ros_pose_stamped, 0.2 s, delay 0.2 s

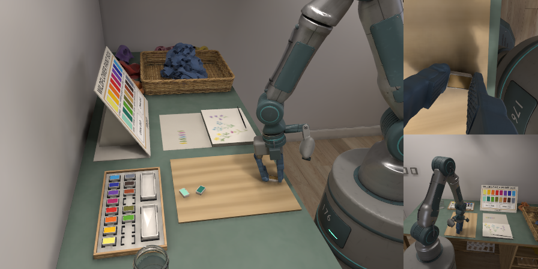R 290 -141 26, -23 8 -97, -92 31 25, 28. Base. Camera 680 553 671, -16 -82 -55, -98 17 4
pose: {position: {x: 0.2897, y: -0.1408, z: 0.0262}, orientation: {x: 0.579, y: -0.806, z: -0.102, w: 0.071}}
gripper: {position: 0.0280}
base: {forward: 0.0000, left: 0.0000, turn_left: 0.000}

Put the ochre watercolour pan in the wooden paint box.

pose: {position: {x: 0.3391, y: -0.1374, z: 0.0553}, orientation: {x: 0.592, y: -0.797, z: -0.098, w: 0.071}}
gripper: {position: 0.0248}
